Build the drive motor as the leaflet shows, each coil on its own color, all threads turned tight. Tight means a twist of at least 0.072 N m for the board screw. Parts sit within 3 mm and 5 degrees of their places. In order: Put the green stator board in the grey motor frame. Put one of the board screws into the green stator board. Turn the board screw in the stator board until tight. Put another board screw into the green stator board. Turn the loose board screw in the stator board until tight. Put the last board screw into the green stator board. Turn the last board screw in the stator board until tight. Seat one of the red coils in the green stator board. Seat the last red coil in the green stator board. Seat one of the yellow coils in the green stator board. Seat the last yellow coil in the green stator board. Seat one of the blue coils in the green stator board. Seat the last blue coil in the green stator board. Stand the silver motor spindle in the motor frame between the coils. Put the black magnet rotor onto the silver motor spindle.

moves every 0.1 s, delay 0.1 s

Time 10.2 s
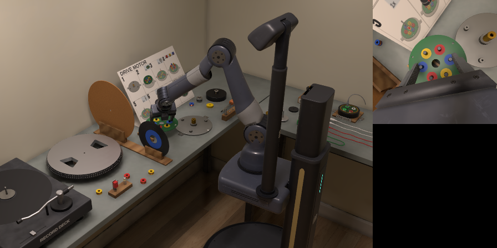C531 R478800750489584553598500521085e542691698

R547500523500513500500
R547500523500513500500
R545499522501512500500
R543500521501511499500
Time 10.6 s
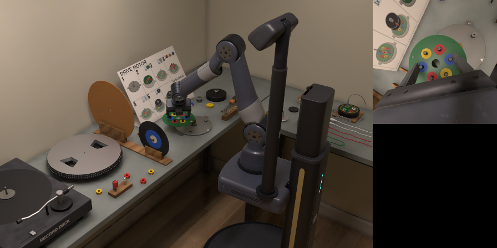C531 R498799760498584554600501502085e550688700

R535503517500509499500
R526506512500507500500
R513509506500504500500
R505510502
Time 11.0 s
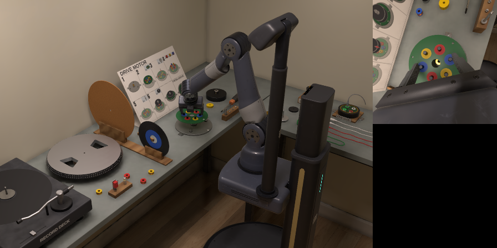C531 R513801767506584554599500489085e554687703

R501507500
hold
hold
hold
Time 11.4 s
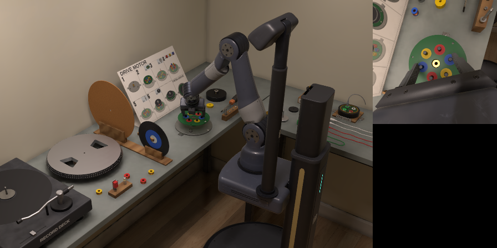C531 R514804768507584553599500487085e553688705

hold
R500501500
R500503500
R500504500
R501504500
R501505500
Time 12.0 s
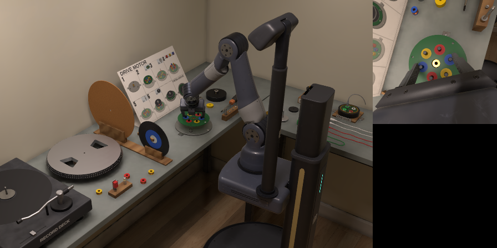C531 R514805768507584553599500487085e552689705

R501505500
R500505500
R500505500
R501505500
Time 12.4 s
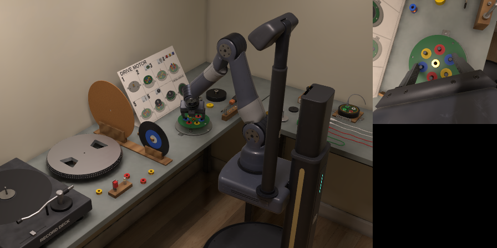C531 R514807768507584553599500487085e550690706

R501505500
R501504500
R500504500
R500504500
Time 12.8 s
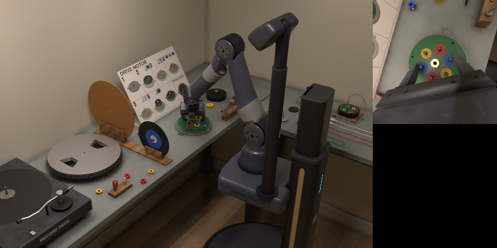C531 R514810768507584553599500487085e549691708

R500504500501500500500
R501503500
R501499500
hold
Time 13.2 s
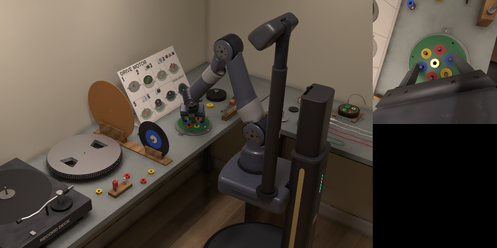C531 R514811768507584554599500487085e547691708

hold
R500500500
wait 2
R500499500500500500510
hold
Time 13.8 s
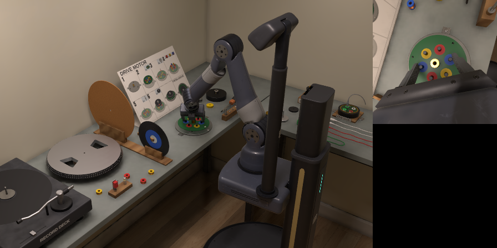C531 R514811768507584554599500487085e548691708

R501500500
hold
hold
hold
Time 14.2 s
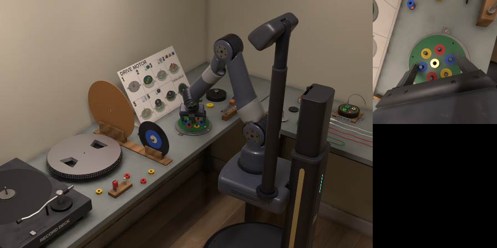C531 R514811768507584554599500487095e548691708

R500493499
R501484500
R505472506498501500500
R510466513496502500460
R518474526493504501460
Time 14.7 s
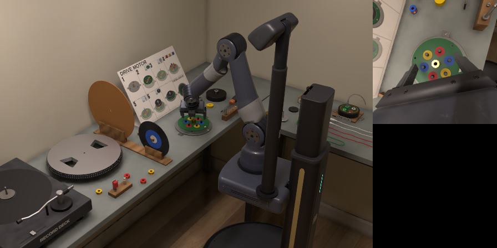C531 R515805769507584553599500487095e552689706

R524487538491505502460
R528496544489506502460
R530500544489506502460
R534501539489506502460
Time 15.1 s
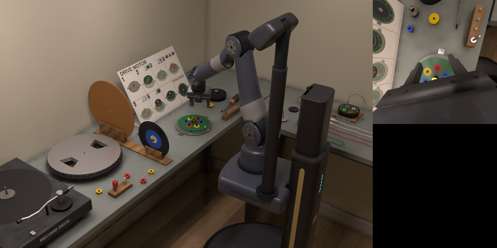C531 R524797783508591541598500480063e559688710

R539501536488507503466
R544501527487507504500
R548501518487507504500
R552500510487507504500
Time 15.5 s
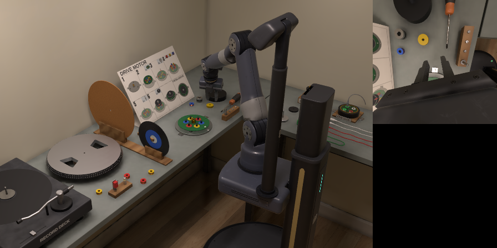C531 R540798799507597523595500470027e564692722

R553501504488507504500
R549504501489506504500
R542507500491506504500
R524512500495504502500
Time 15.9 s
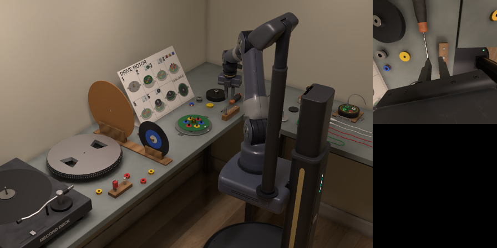C531 R562799802501600505592500460020e573694729

R508513500498501500500
R500509499
hold
hold
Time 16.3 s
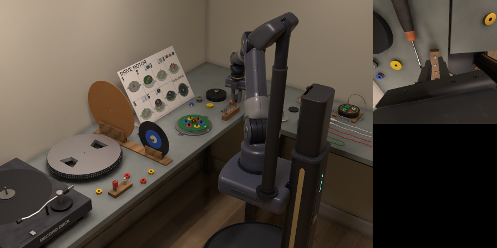C531 R569804802500600499591500458020e576696733

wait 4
R500500499
hold
hold
hold
R499506499
